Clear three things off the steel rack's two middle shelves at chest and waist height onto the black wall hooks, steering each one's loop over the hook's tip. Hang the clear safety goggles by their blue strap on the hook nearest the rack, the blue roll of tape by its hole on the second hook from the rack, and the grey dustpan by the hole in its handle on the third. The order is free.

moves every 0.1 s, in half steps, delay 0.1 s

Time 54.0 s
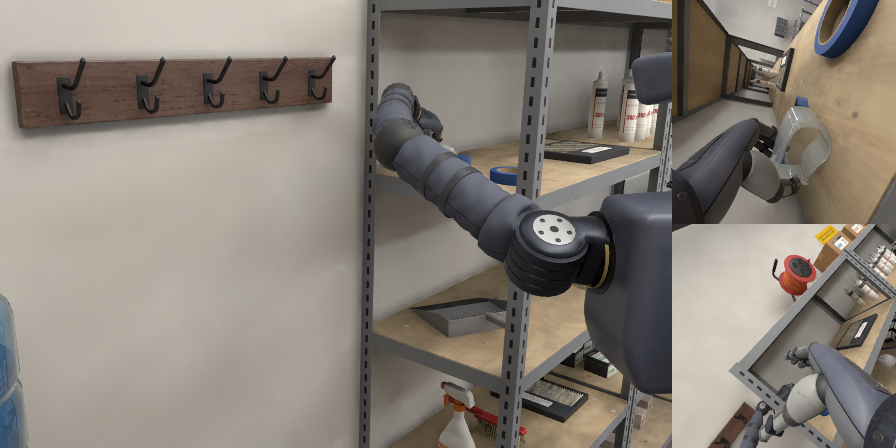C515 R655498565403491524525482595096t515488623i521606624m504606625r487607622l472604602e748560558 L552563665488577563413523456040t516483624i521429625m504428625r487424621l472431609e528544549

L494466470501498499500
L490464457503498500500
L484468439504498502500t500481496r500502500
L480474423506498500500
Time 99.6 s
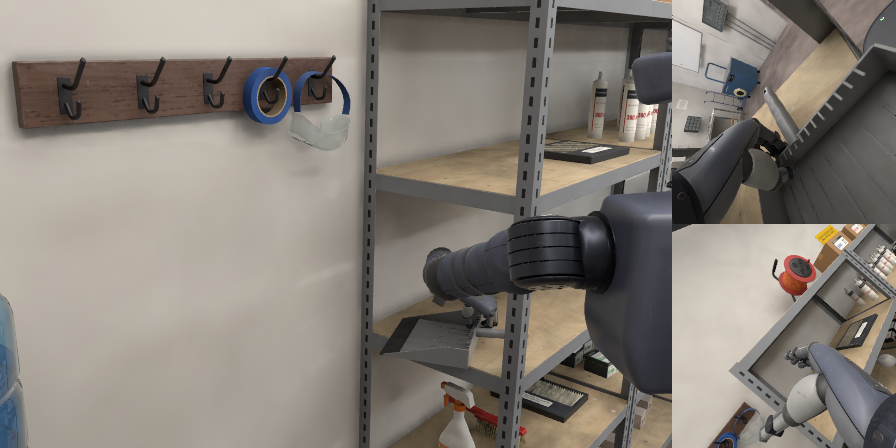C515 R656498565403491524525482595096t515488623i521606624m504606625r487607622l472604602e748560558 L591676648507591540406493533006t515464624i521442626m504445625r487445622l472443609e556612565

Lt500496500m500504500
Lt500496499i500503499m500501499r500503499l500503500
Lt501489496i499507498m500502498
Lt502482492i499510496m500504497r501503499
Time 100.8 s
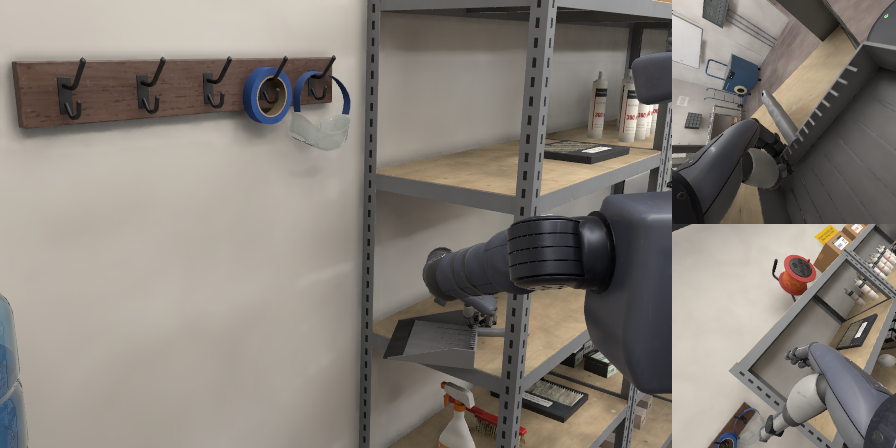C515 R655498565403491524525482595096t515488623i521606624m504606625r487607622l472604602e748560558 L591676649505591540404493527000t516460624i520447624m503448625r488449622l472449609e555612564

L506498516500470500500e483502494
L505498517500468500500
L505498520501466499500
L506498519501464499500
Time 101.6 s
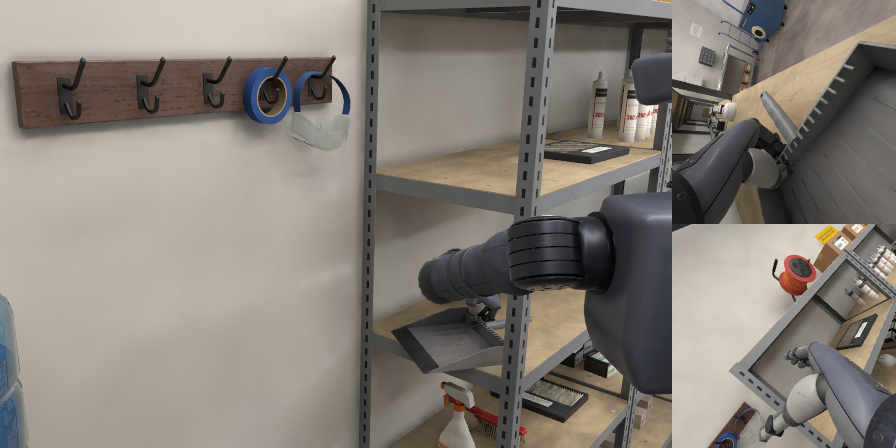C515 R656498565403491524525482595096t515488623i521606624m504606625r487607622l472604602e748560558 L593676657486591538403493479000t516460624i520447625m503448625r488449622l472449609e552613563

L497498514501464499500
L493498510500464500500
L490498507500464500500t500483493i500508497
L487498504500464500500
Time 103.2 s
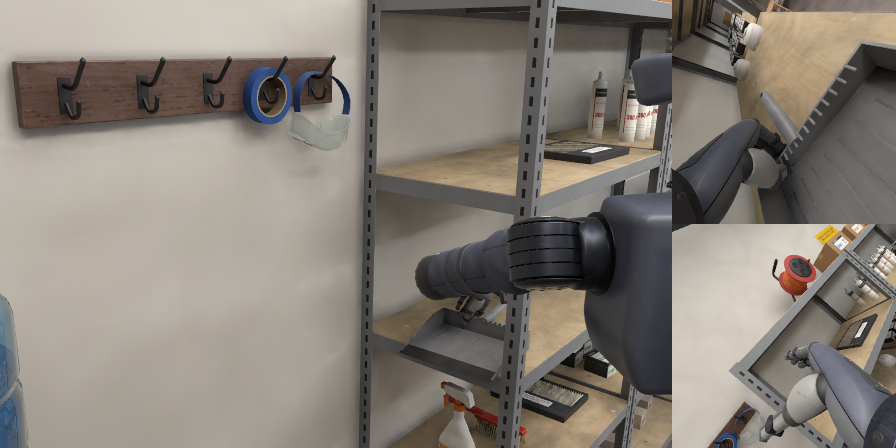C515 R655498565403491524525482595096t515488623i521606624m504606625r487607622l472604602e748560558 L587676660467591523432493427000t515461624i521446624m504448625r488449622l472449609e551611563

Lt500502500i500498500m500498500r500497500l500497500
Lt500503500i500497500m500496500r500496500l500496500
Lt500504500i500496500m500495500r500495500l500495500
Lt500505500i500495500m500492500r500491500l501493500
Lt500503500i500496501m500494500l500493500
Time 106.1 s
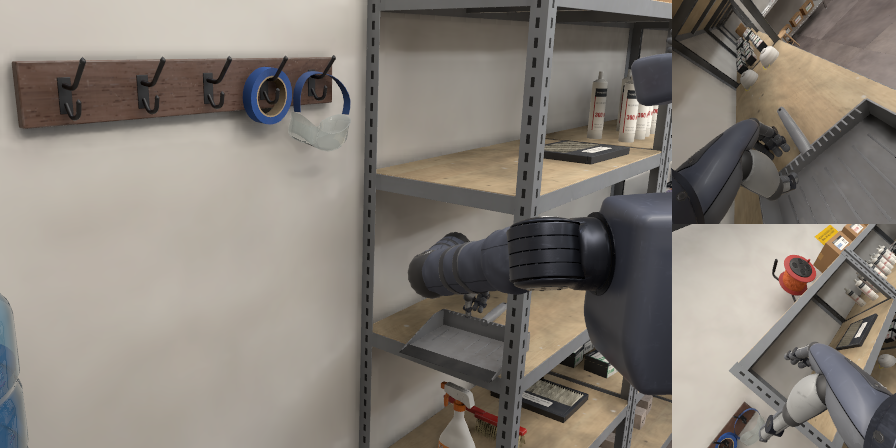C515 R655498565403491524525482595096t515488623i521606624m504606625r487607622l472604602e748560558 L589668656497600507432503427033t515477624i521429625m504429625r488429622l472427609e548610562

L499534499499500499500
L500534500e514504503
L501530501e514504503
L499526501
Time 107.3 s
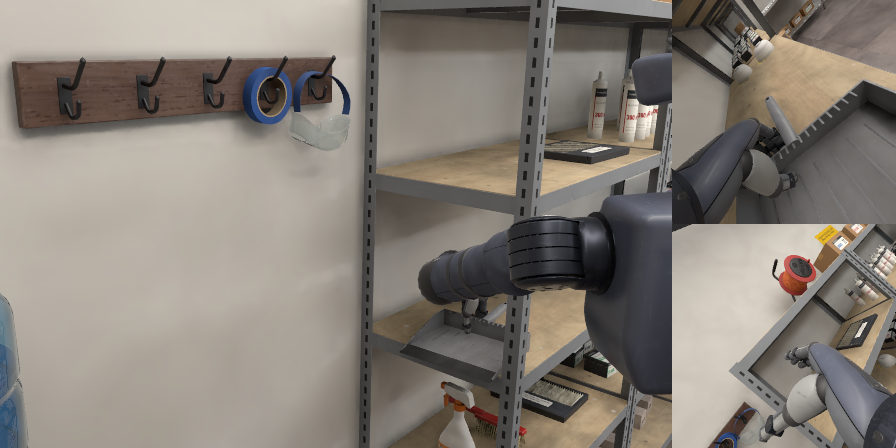C515 R656498565403491524525482595096t515488623i521606624m504606625r487607622l472604602e748560558 L589678656497600506432503427024t515473624i521434625m504433625r488433622l472431609e552613563

Lt500496500i500505500m500505500r500505500l500505500
Lt500496500i500505500m500505500r500505500l500505500
Lt500496500i500505500m500505500r500506500l500505500
Lt500496500i500505500m500505500r500505500l500505500
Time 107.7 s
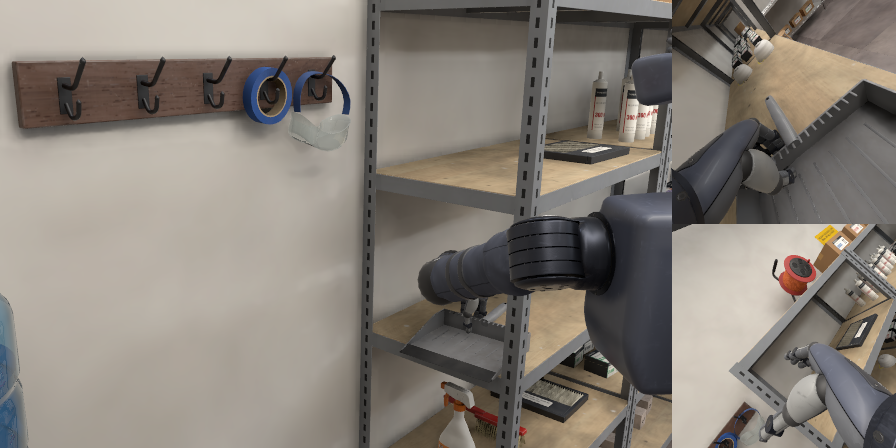C515 R656498565403491524525482595096t515488623i521606624m504606625r487607622l472604602e748560558 L589678656497600506432503427014t515468624i521440626m504439625r488440622l472438609e552613563

Lt500496500i500502500m500505500r500506500l501505500
Lt500496500i500500499m500505500r500506500l501505500
Lt500496500i500499500m500505500r500506500l500505500
Lt499496500m500506500l500505500
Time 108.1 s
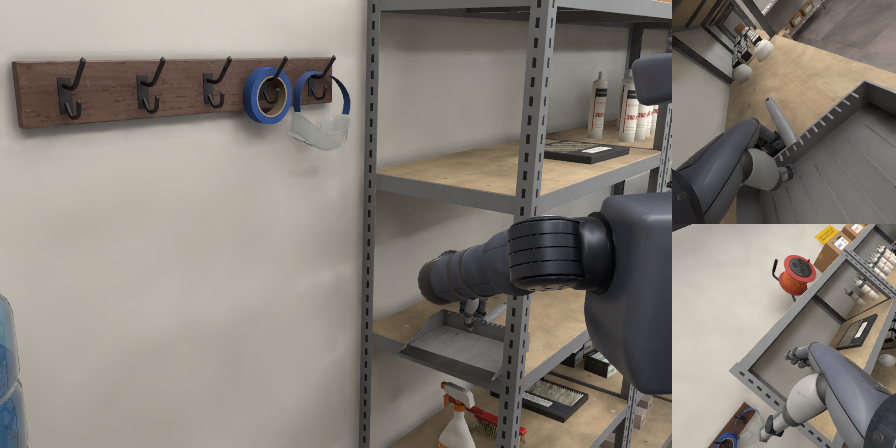C515 R656498565403491524525482595096t515488623i521606624m504606625r487607622l472604602e748560558 L589678656497600506432503427005t516463624i521441625m504445626r487447622l473444609e552613563

Lt499496500
Lt500499500i500501500m500501500r500502499
Lt501492497i500505498m501502498l500501500
Lt502485494i500508497m501504497r500501500l500501500
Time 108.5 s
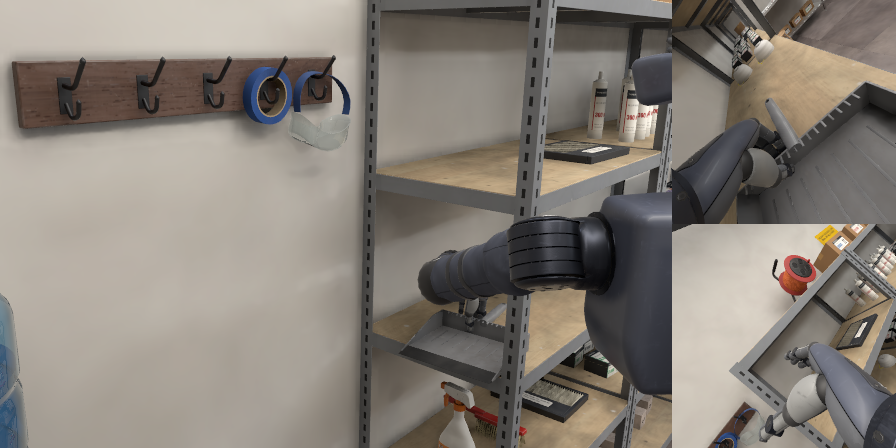C515 R656498565403491524525482595096t515488623i521606624m504606625r487607622l472604602e748560558 L589677656497600506432503427002t515462625i521442625m504447626r487449622l472447609e552613563

Lt502480492i500510497m501506497r501503499
L500500500t502483493m500507497
Lr501505498
L500500500t501483493r500504498
Li499506497
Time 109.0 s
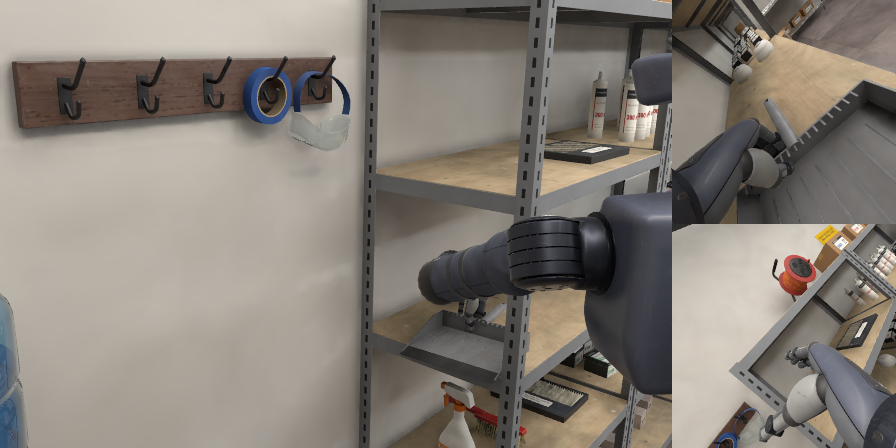C515 R656498565403491524525482595096t515488623i521606624m504606625r487607622l472604602e748560558 L589678656497600506431503427000t516460624i521446625m504448626r488449622l472448609e552613563

hold
L499494501
L496488504
L491478508
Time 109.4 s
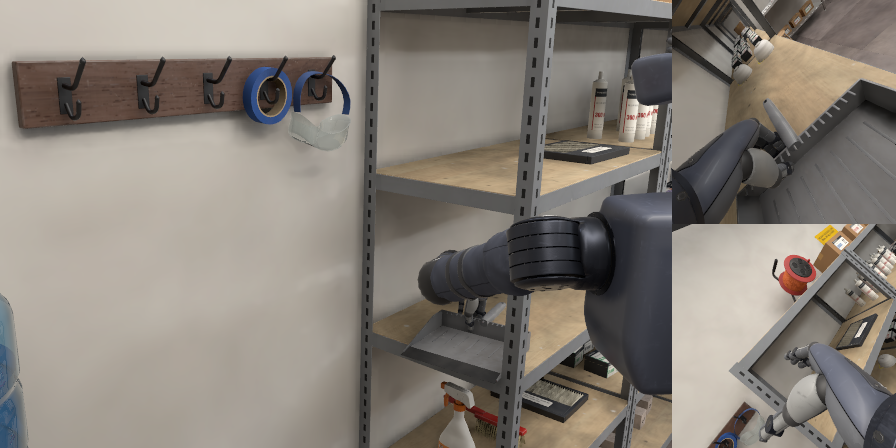C515 R655498565403491524525482595096t515488623i521606624m504606625r487607622l472604602e748560558 L589677656497600506431503427000t516460624i521446624m504448626r487450622l472448609e552613563

L488468511
L485458511
L484452509
L487450507
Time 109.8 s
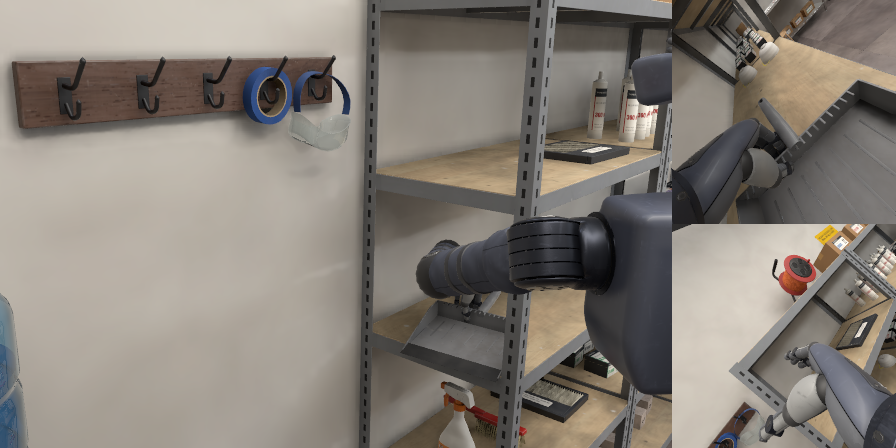C515 R656498565403491524525482595096t515488623i521606624m504606625r487607622l472604602e748560558 L586669658497600506432503427000t516460624i521445624m504448625r487451621l472448609e550609564

L487450504
L487450504i500508497r500500501
L487452501
L490454501
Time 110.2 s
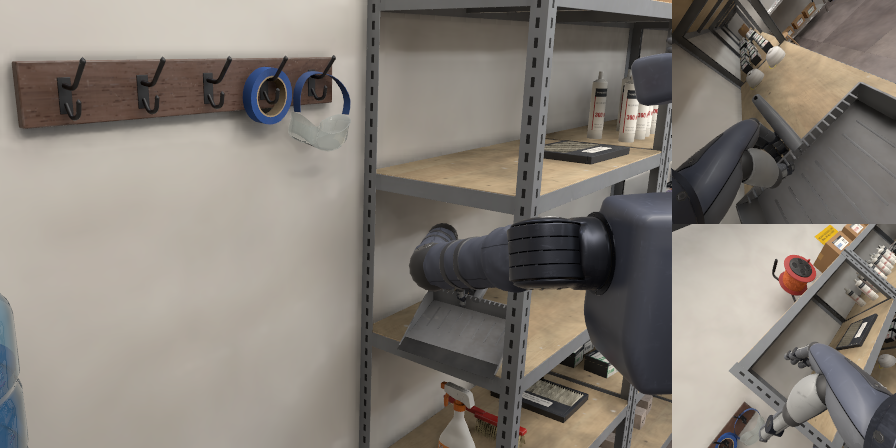C515 R655498565403491524525482595096t515488623i521606624m504606625r487607622l472604602e748560558 L583659659497600506432503427000t516460624i521445624m504448625r487451622l472448609e547605564

L489462500
L494472500
L497480500
hold
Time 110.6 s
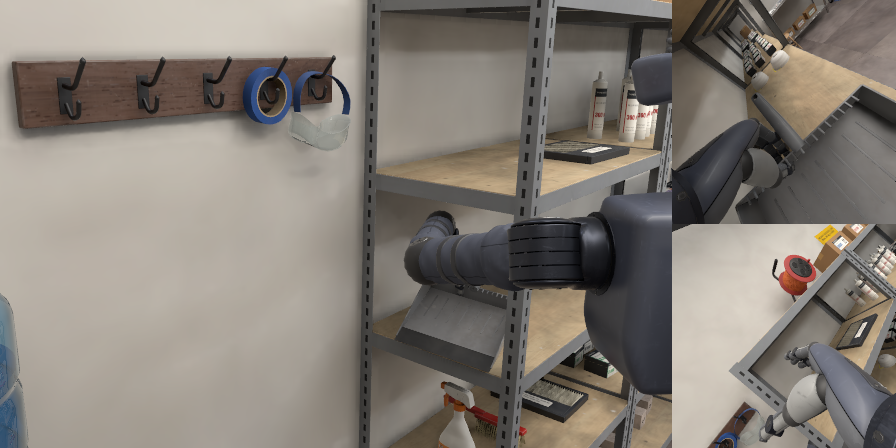C515 R655498565403491524525482595096t515488623i521606624m504606625r487607622l472604602e748560558 L582653660497600507432503427000t517460624i521445624m504448625r487451622l472448609e545603564

L499494499
Lt499482493
hold
hold
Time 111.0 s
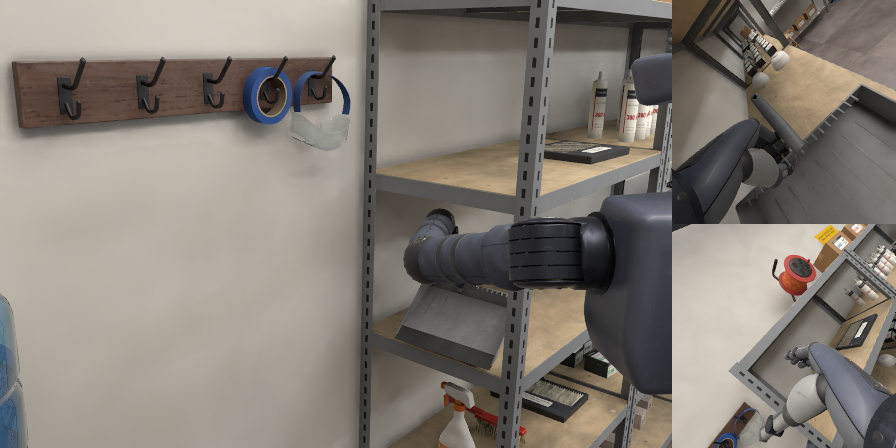C515 R655498565403491524525482595096t515488623i521606624m504606625r487607622l472604602e748560558 L581652660497600507432503427000t517460624i521445624m504448625r487451622l472448609e545603564

hold
L492500494497500497500
L479502489497498494500
L460506480498496489500e465508477
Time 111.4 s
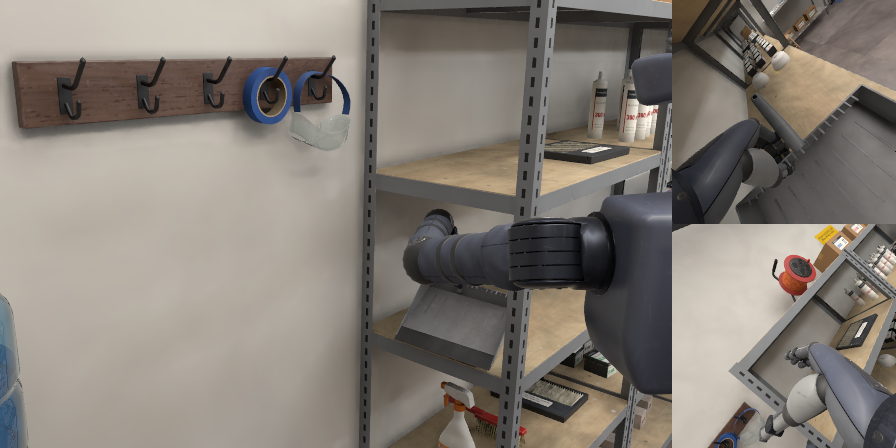C515 R656498565403491524525482595096t515488623i521606624m504606625r487607622l472604602e748560558 L579653659499600506432504427000t517460624i521445624m504448625r487451622l472448609e543604563

L444506472496494481500e453512464
L426506462497490476500e440518450
L420502452498486474500e430522439
L420490440498482477500t498482492r500501499e422516425
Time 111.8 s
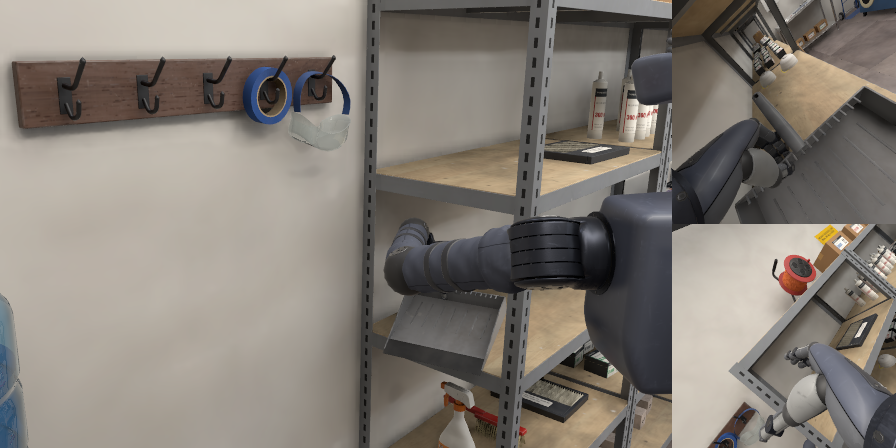C515 R655498565403491524525482595096t515488623i521606624m504606625r487607622l472604602e748560558 L566654651514599506439513422000t516460624i521446624m504448625r487451622l472448609e531607553

L429476432498480483500e420504416
L443460424497476491500e417486411
L455450419497472497500e417468405
L462440415499470501500
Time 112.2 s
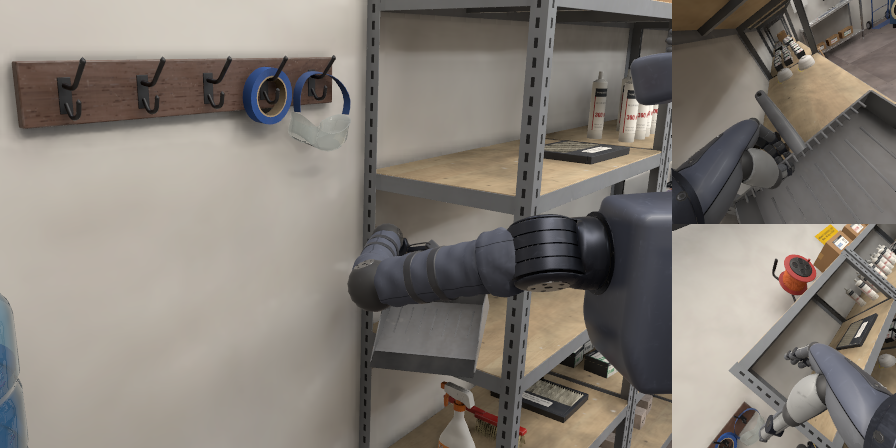C515 R655498565403491524525482595096t515488623i521606624m504606625r487607622l472604602e748560558 L553647636521597509455518413000t516461624i521446624m504448625r487451622l472448609e513605534

L465436412499470501500i499506498r501503499
L465436412499470501500
L465436412499470501500
L465436412497470503500
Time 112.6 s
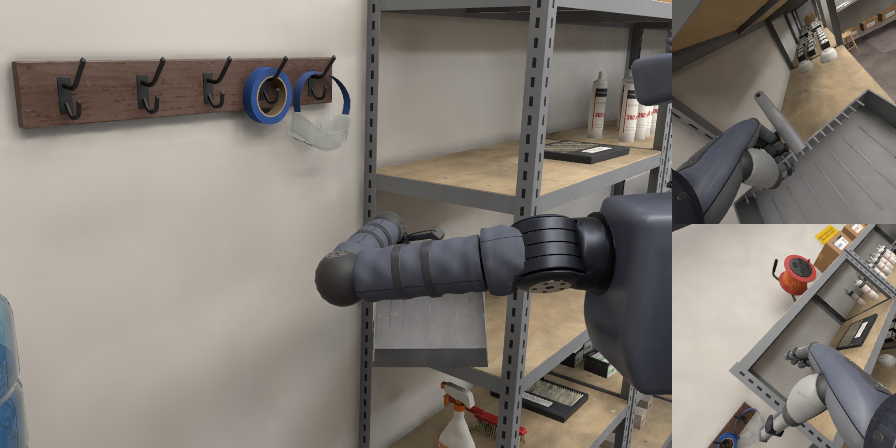C515 R655498565403491524525482595096t515488623i521606624m504606625r487607622l472604602e748560558 L545634618516598514475518405000t516461624i521446624m504448625r488452621l472448609e501593514

L466436414497470503500
L465436415499470501500
L464438414499470501500
L464436414499470501500
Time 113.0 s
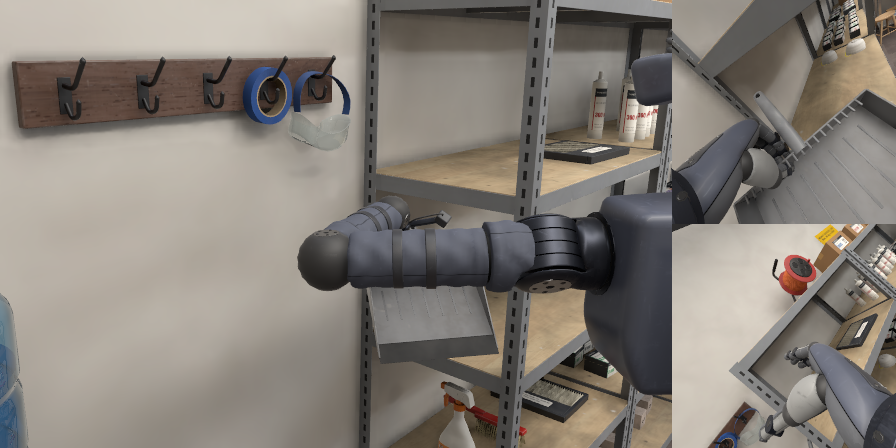C515 R655498565403491524525482595096t515488623i521606624m504606625r487607622l472604602e748560558 L537621599511598517497518402000t516461624i521446624m504448625r488452621l472448609e496578494

L464436414497470503500
L463436417497470503500
L462434418499470501500
L460430425501474501500
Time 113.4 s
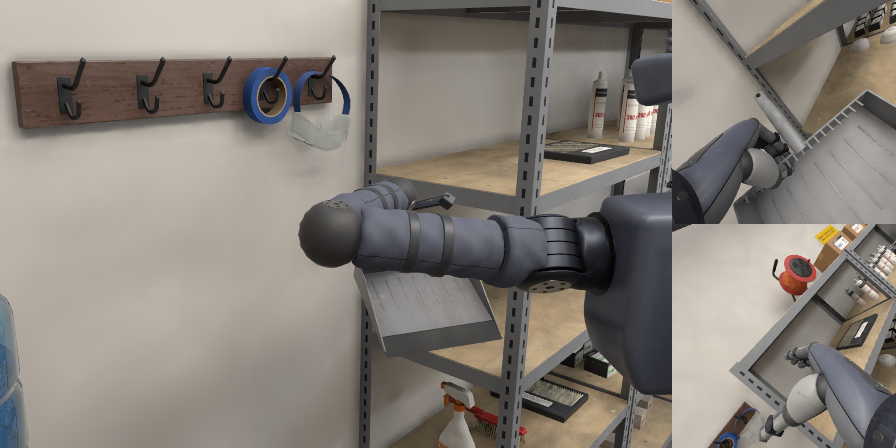C515 R655498565403491524525482595096t515488623i521606624m504606625r487607622l472604602e748560558 L529608581504598519518518403000t516461624i521446624m504448625r488452621l472448609e500562474

L456426432501476501500e537458414
L453422443504482502500i500507497r500501499e537474422
L448418453504486502500
R500500500 L445414461507490502500
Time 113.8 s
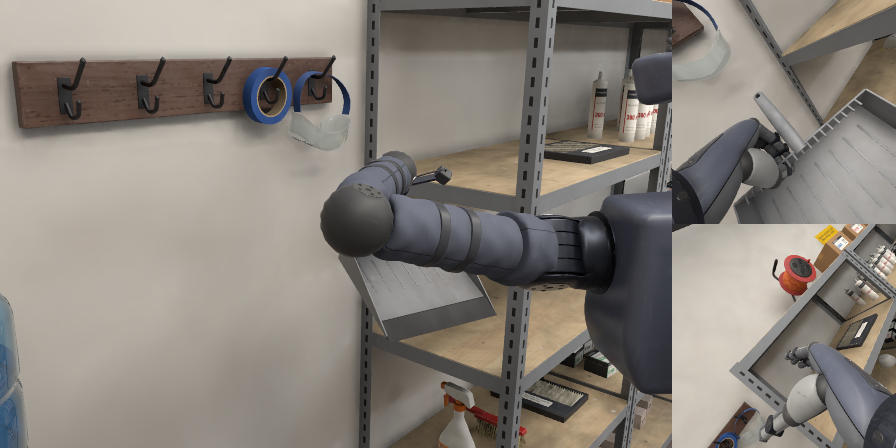C515 R655498565403491524525482595096t515488623i521606624m504606625r487607622l472604602e748560558 L518592569499597523531522408000t516461624i521446624m504448625r487451621l472448609e508555457

L445410467508492503500
L445408467508492503500
L445408467507492502500
L443410465508492500500
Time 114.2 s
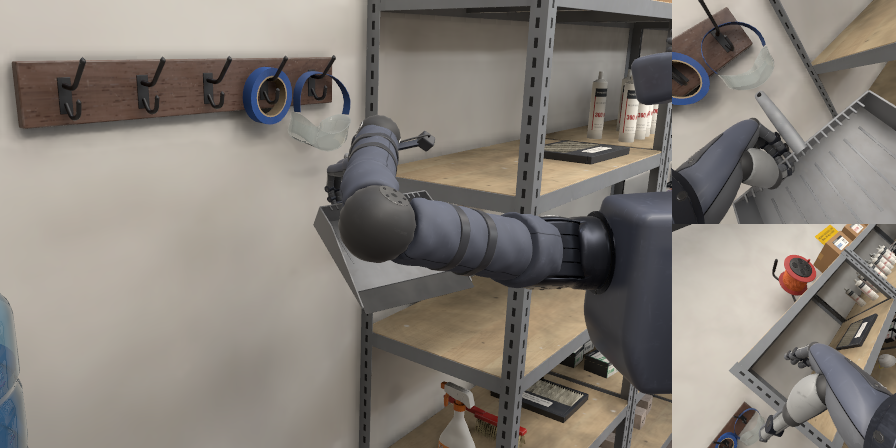C515 R655498565403491524525482595096t515488623i521606624m504606625r487607622l472604602e748560558 L506572562496596529536528411000t516461624i521446624m504448625r487451621l472448609e513554449

L445410467510492502500
L442412467508492503500
L442414467504490504500
L442418467501490504500
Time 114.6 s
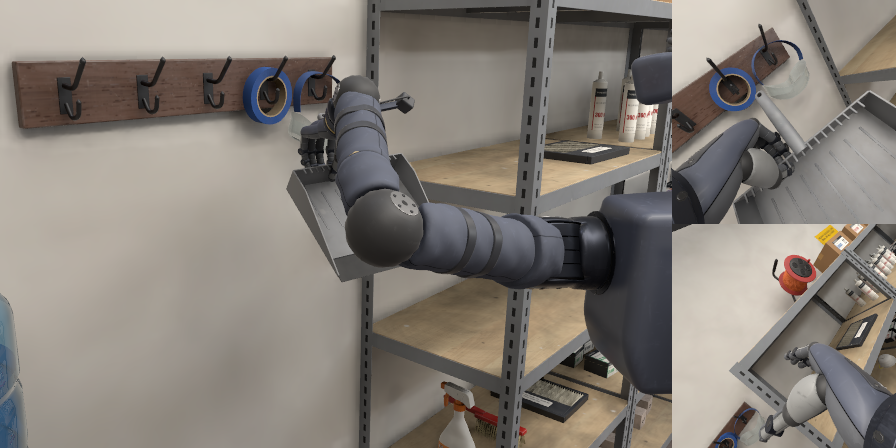C515 R655498565403491524525482595096t515488623i521606624m504606625r487607622l472604602e748560558 L494554555491594534541535415000t516461624i521446624m504448625r487451621l472448609e515554447

L442420467501488504500
L439424467500486506500
L438426465495486507500
L438430465493486507500
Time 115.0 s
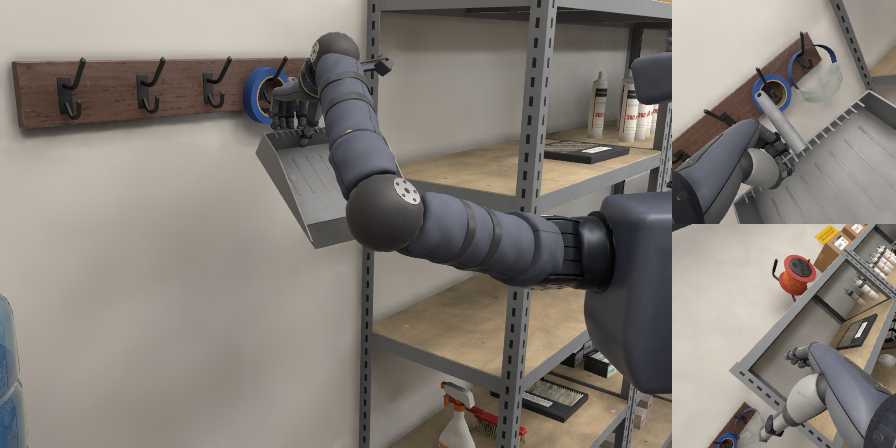C515 R655498565403491524525482595096t515488623i521606624m504606625r487607622l472604602e748560558 L480538548484593532547536419000t516461624i521446624m504448625r487451621l472448609e515549450

L440434468494486505500
L449442474496488504500
L460452477497490506500
L472468485498492504500e511472509
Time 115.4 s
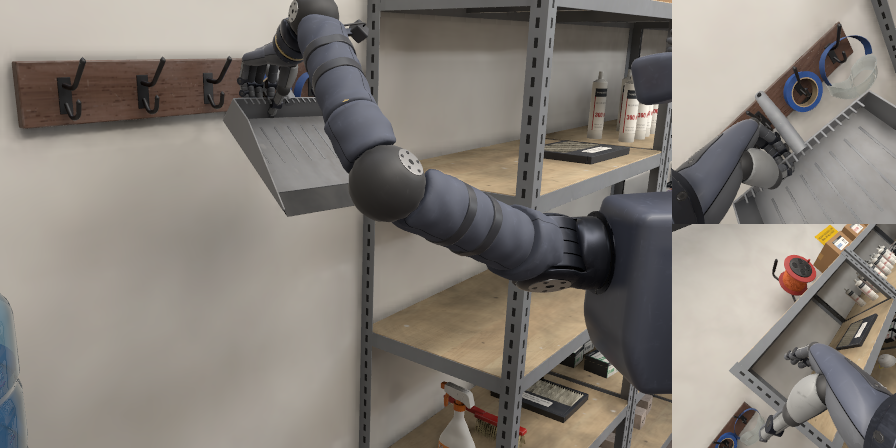C515 R655498565403491524525482595096t515488623i521606624m504606625r487607622l472604602e748560558 L469526542478594527552535422000t516461624i521446624m504448625r487451621l472448609e516541454

L483478491499494501500
L493488495
L500496497
hold
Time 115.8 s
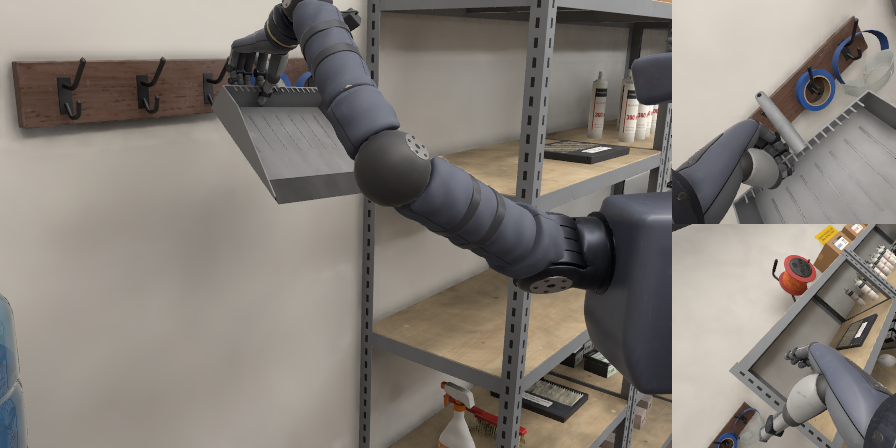C515 R655498565403491524525482595096t515488623i521606624m504606625r487607622l472604602e748560558 L466523540476594526554535423000t516461624i521446624m504448625r487451621l472448609e517538455

hold
L499500499
L494502497
L486504494500502497500
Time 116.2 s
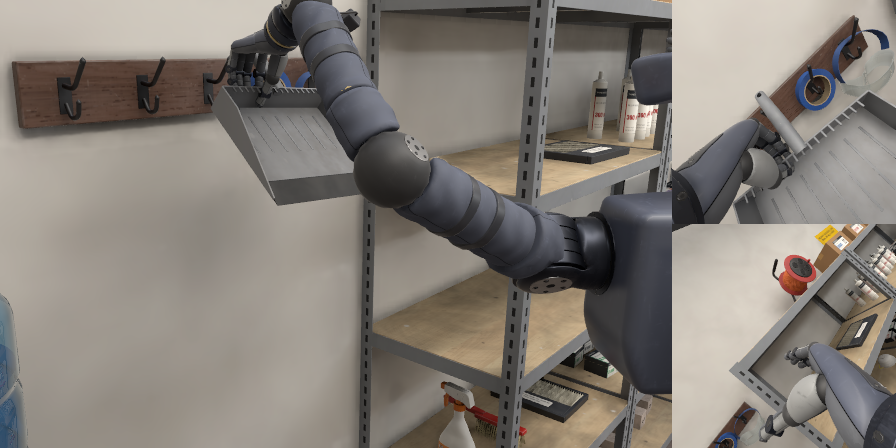C515 R655498565403491524525482595096t515488623i521606624m504606625r487607622l472604602e748560558 L466523540476594526554535423000t516461624i521446624m504448625r487451621l472448609e517539455

L482506492502502496500
L481508491502502496500
L479508489
L483508494500502497500
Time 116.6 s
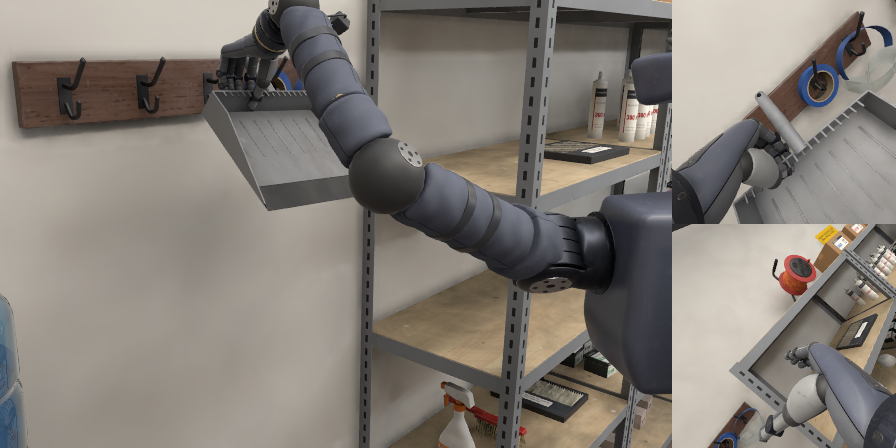C515 R655498565403491524525482595096t515488623i521606624m504606625r487607622l472604602e748560558 L461525538479594527554535423000t516461624i521446624m504448625r487451621l472448609e515541455

L487508498
L493506501
L499504501
hold
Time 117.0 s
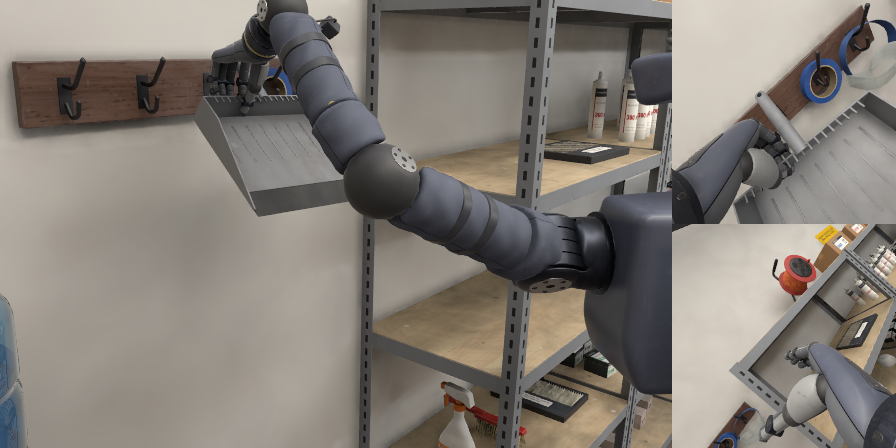C515 R655498565403491524525482595096t515488623i521606624m504606625r487607622l472604602e748560558 L459527538479594528553535423000t516461624i521446624m504448625r487451621l472448609e514542456

hold
hold
hold
hold
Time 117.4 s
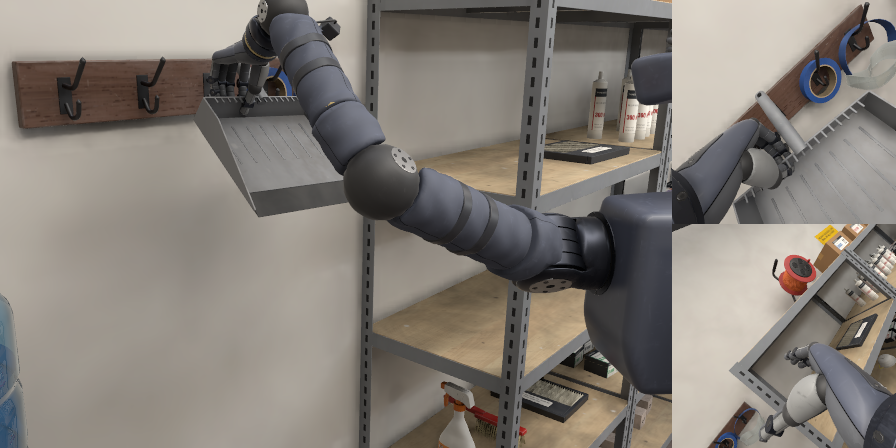C515 R655498565403491524525482595096t515488623i521606624m504606625r487607622l472604602e748560558 L459527538479594528553535423000t516461624i521446624m504448625r487451621l472448609e514543456

hold
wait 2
L500500500
L497504503
L496506504
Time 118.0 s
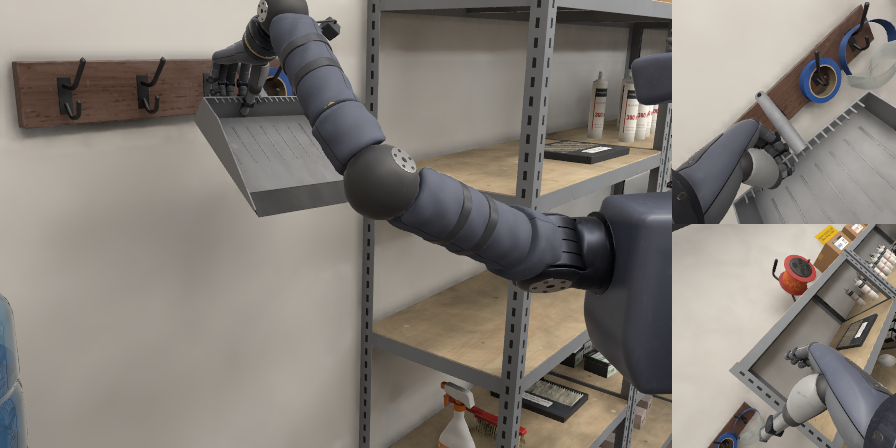C515 R655498565403491524525482595096t515488623i521606624m504606625r487607622l472604602e748560558 L459527539479594528553535423000t516461624i521446624m504448625r487451621l472448609e514543456

L496508504
L496508504
L496508504
L496506504
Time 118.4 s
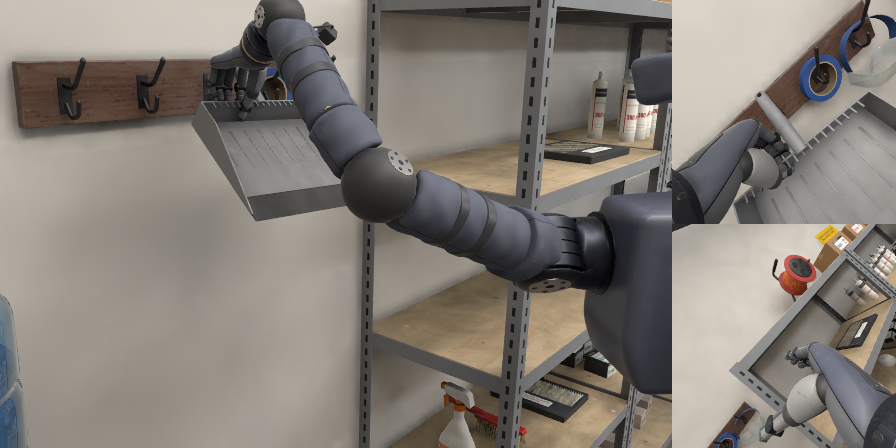C515 R655498565403491524525482595096t515488623i521606624m504606625r487607622l472604602e748560558 L458529540479594528553535423000t516461624i521446624m504448625r487451621l472448609e513544456

L496506504
L497508506
L498506504
L498504504
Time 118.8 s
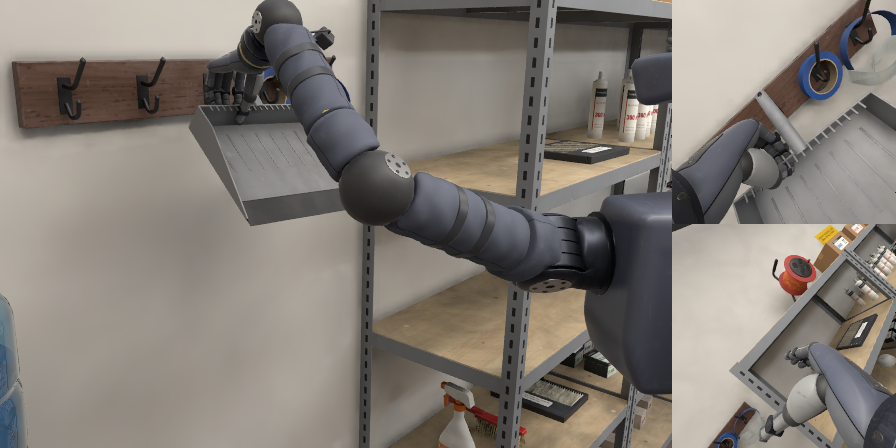C515 R655498565403491524525482595096t515488623i521606624m504606625r487607622l472604602e748560558 L457531541479594528553535423000t515461624i521446624m504448625r487451621l472448609e512545457

hold
hold
Lm501505498
hold
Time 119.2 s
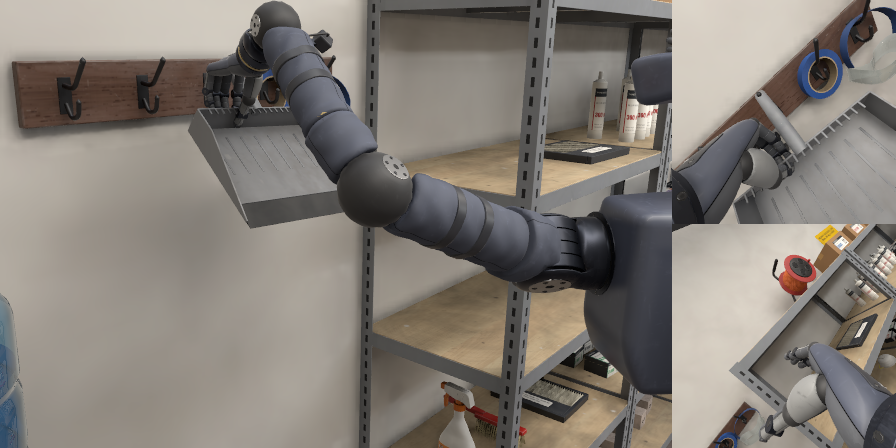C515 R655498565403491524525482595096t515488623i521606624m504606625r487607622l472604602e748560558 L456532541479594528553535423000t515461624i521447624m504448625r487451621l472448609e512545457

hold
L500500500499500499500
L497504503
L494510505
L491514508499498499500
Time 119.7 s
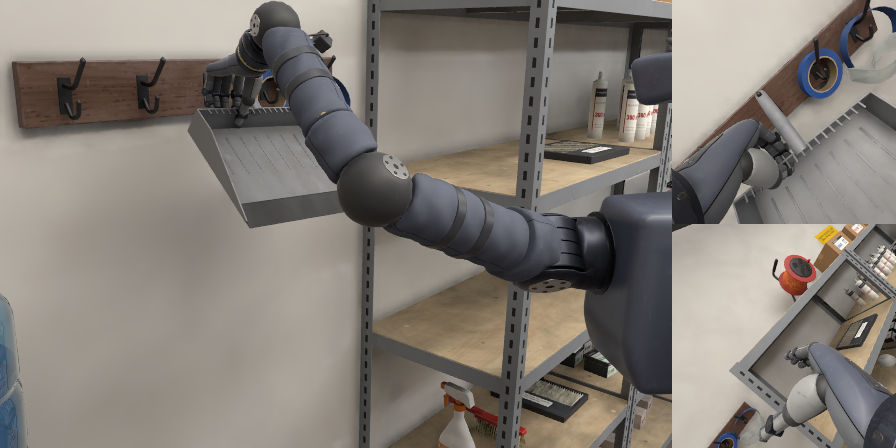C515 R655498565403491524525482595096t515488623i521606624m504606625r487607622l472604602e748560558 L456533541479594527553534422000t515461624i521446624m504448625r487451621l472448609e512546457

L490516510
L490516510500500500500
L491516508503500503500
L491514508505500506500
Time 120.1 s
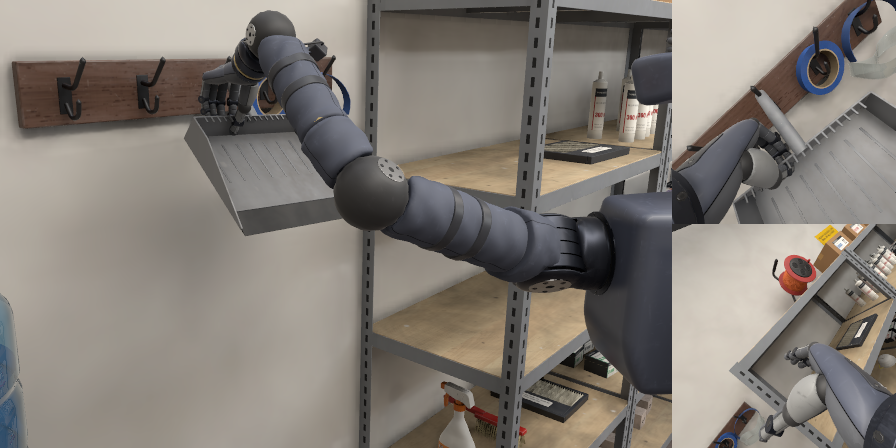C515 R655498565403491524525482595096t515488623i521606624m504606625r487607622l472604602e748560558 L454536543479594528553535423000t515461624i521447624m504448625r487451621l472448609e510548458

L494510505504500504500
L497504503503500503500
L500500503
hold
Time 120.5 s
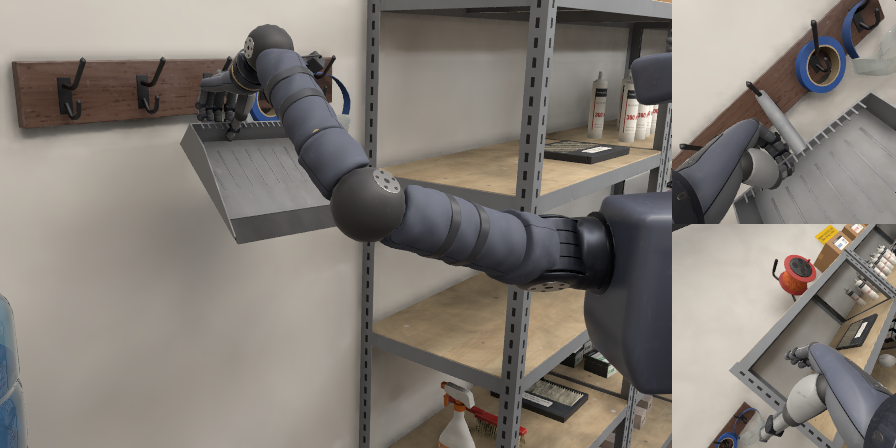C515 R655498565403491524525482595096t515488623i521606624m504606625r487607622l472604602e748560558 L452538545475592530552539424000t515461624i521447624m504448625r487451621l472448609e510550457

hold
hold
L503498500501500501500t499490497i500503499m500502499r500501500
Lt501500500i500500501m500501500r500501500
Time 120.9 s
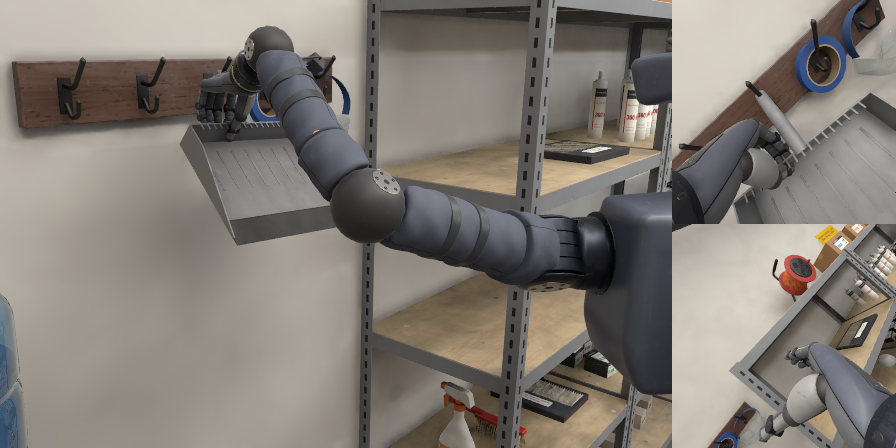C515 R655498565403491524525482595096t515488623i521606624m504606625r487607622l472604602e748560558 L452538545475592531552540424000t515461624i521446624m504448625r487451621l472448609e510551457

Lt500501500i500498500m500498500r500498500l500498500
L501498499t500502500i500497500m500497500r500497500l500497500
Lt499503499i500496499m500496499r500495500l500495500
Lt499507499i500491500m500489500r500492499l499490500
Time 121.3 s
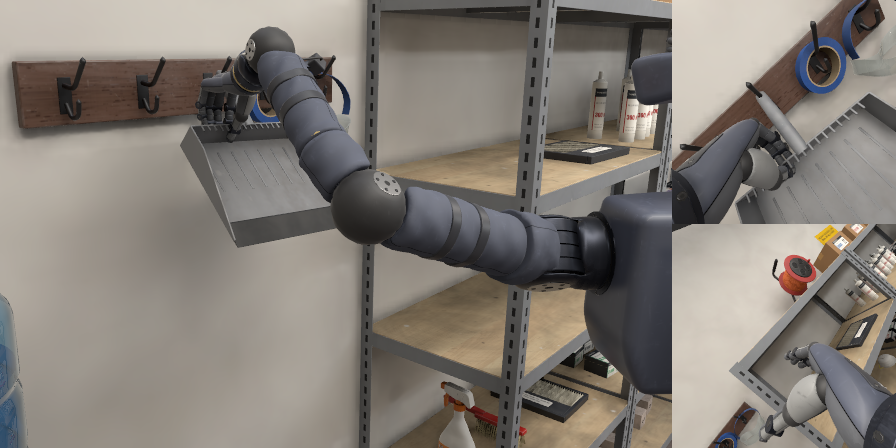C515 R656498565403491524525482595096t515488623i521606624m504606625r487607622l472604602e748560558 L452538545474592531552540424005t516464624i521443624m504445625r487448621l472445609e510551456

Lt499507500i500493501r500487500l500489500
Lr500490500l500491500
Li500498501r500493501l501495500
hold
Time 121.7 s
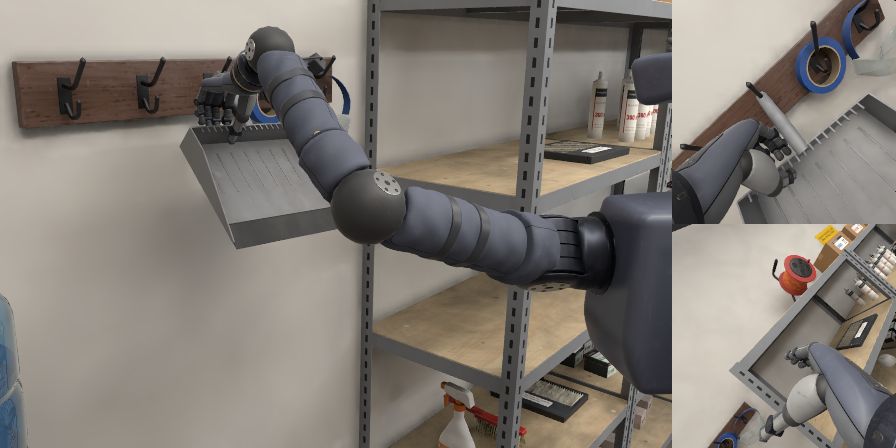C515 R655498565403491524525482595096t515488623i521606624m504606625r487607622l472604602e748560558 L452538545475592531552540424020t515471624i521436625m504436625r487436621l472434609e510551457

L501496499l500499500
L504490496
L510478490
L516464485e513478493
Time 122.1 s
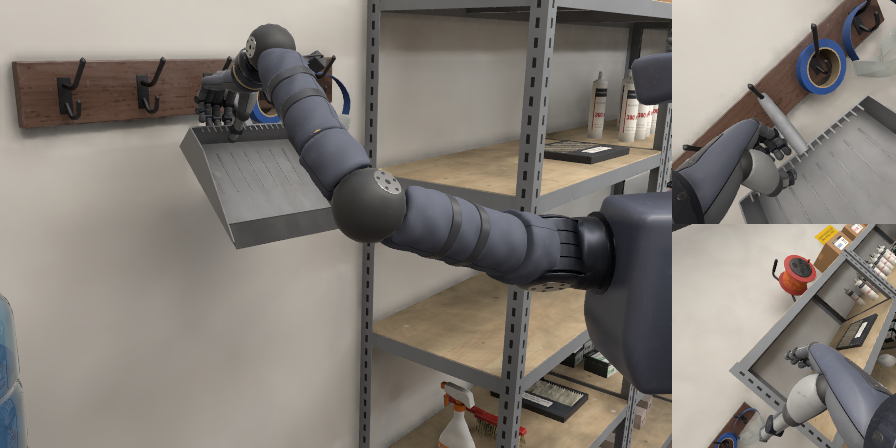C515 R655498565403491524525482595096t515488623i521606624m504606625r487607622l472604602e748560558 L453536544475592531552540424021t515472624i521436625m504436625r487435622l472433609e510550456

L523448478
L528434471
L532426470
L531426469
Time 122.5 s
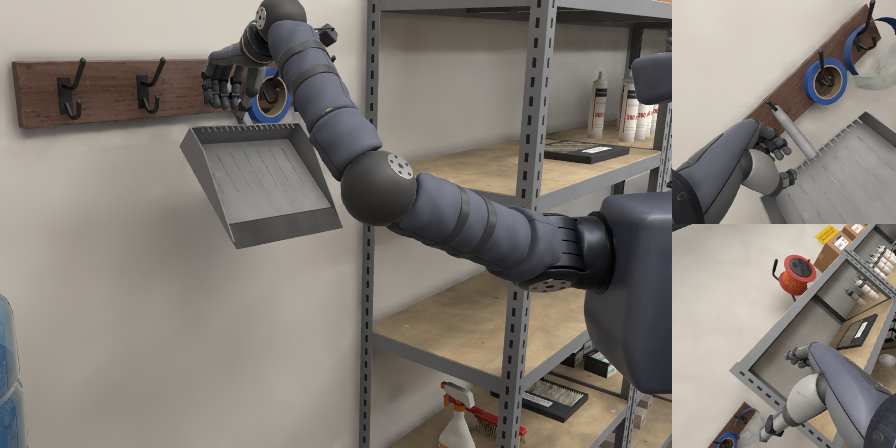C515 R655498565403491524525482595096t515488623i521606624m504606625r487607622l472604602e748560558 L458523538475592531552540424021t515472624i521436625m504436625r487435622l472433609e514542456

L528436474
L521454481
L509474489
L502490496
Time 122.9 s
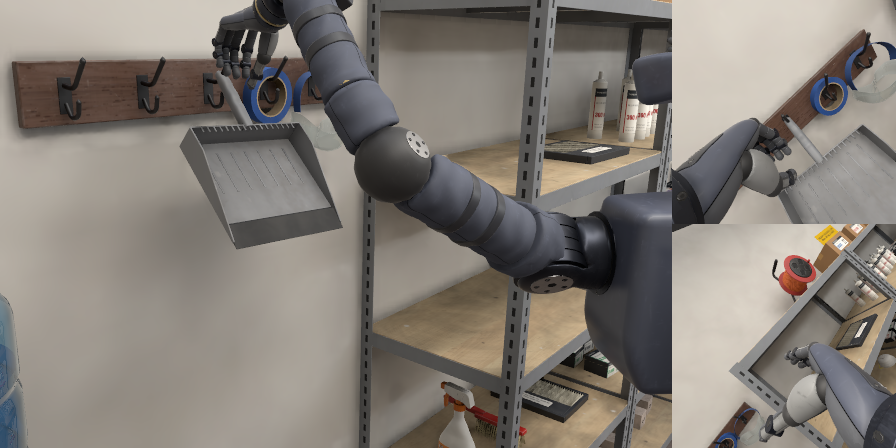C515 R656498565403491524525482595096t515488623i521606624m504606625r487607622l472604602e748560558 L463513534475592531552540424021t515472624i521436625m504436625r487435622l472433609e517536456

L500498500
hold
hold
hold
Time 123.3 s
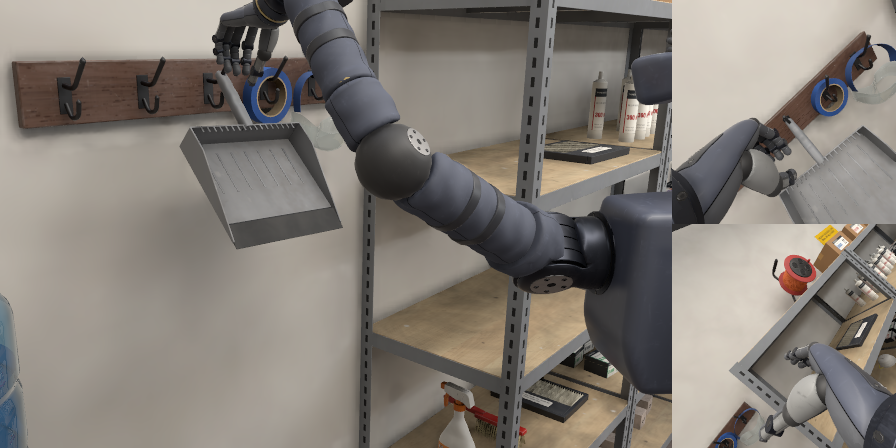C515 R655498565403491524525482595096t515488623i521606624m504606625r487607622l472604602e748560558 L463512534475592531552540424021t515472624i521436625m504436625r487435622l472433609e517536456

hold
hold
hold
hold
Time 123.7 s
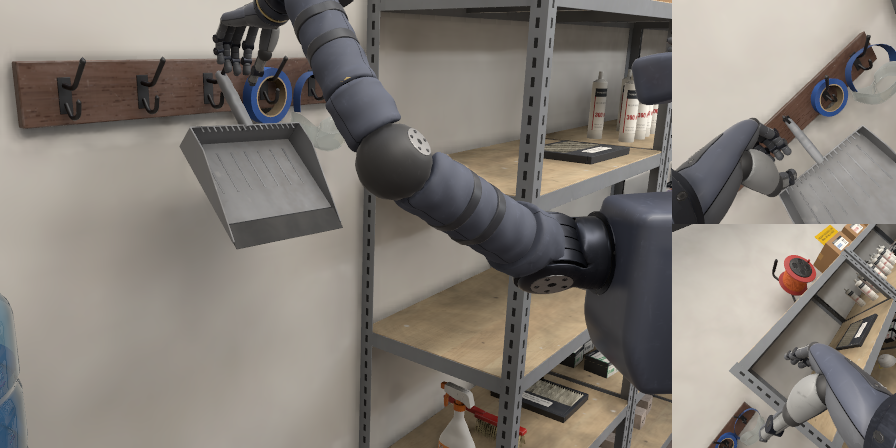C515 R656498565403491524525482595096t515488623i521606624m504606625r487607622l472604602e748560558 L463512534475592531552540424021t515472624i521436625m504436625r487435622l472433609e517536456

hold
hold
hold
hold
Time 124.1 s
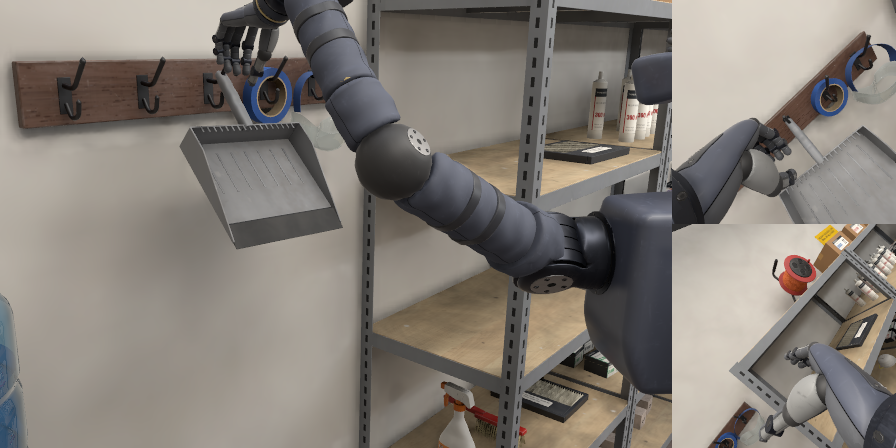C515 R655498565403491524525482595096t515488623i521606624m504606625r487607622l472604602e748560558 L463512534475592531552540424021t515472624i521436625m504436625r487435622l472433609e517536456

done
